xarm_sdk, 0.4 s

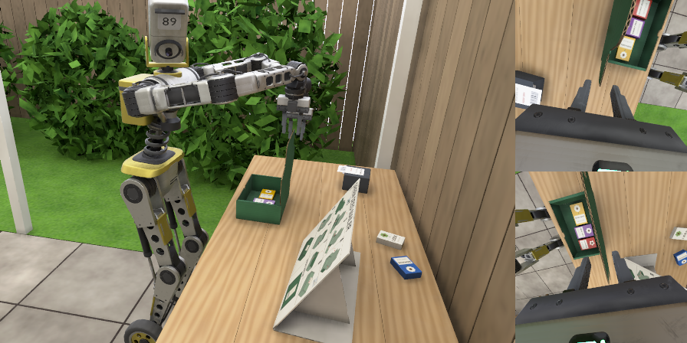R 518 -2 331, 0 0 -100, 100 7 0, 40. L 506 192 247, 0 -21 -98, -100 -7 1, 36. Base. Camera 751 -1349 749, -23 89 -39, 96 27 5
right.set_servo_cartesian([518.3, -2.1, 331.0, -179.8, 0.1, 94.2])
right.set_gripper_position(307)
left.set_servo_cartesian([505.8, 191.5, 247.3, 179.3, -11.9, -86.0])
left.set_gripper_position(280)
base.move(0.0, 0.0, 0.0)

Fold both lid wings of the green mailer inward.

right.set_servo_cartesian([517.6, -4.0, 284.6, -179.7, 0.1, 93.7])
right.set_gripper_position(158)
left.set_servo_cartesian([505.5, 182.5, 213.9, 180.0, -12.0, -86.2])
left.set_gripper_position(163)
